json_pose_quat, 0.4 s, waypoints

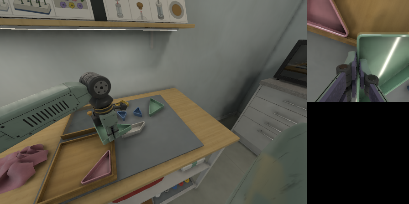R 571 -70 92, 0 -1 -100, 100 10 0, 3. Base. Camera 229 -50 472, 68 -47 -56, -57 -82 0
{"arm": {"position": [0.571, -0.070, 0.092], "rotation": [0.001, 0.672, 0.740, -0.003], "gripper": 0.003}, "base": [0.000, 0.000, 0.000]}

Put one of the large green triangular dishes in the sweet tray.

{"arm": {"position": [0.609, 0.014, 0.084], "rotation": [0.002, 0.523, 0.852, -0.002], "gripper": 0.000}}
